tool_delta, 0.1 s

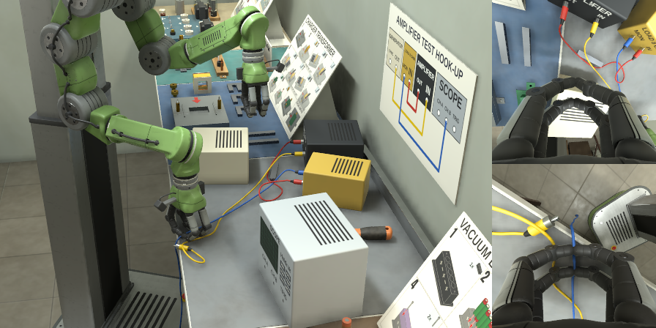R -142 1017 1454, 1 100 0, -70 1 72, 0, tips 18 -6 130, 18 6 130, -18 6 130, -18 -7 130. L 28 859 1828, 5 98 -17, 29 -18 -94, 0, tips 18 6 143, 18 -3 143, -18 -4 142, -18 5 142. Base. Camera 1014, 0 49 87, 100 0 0

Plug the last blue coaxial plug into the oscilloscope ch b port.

R500501502500500500500t500508495i500487492m500486492r500514492 L500500500t500497498i500508496m500507496r500493497 B500500500
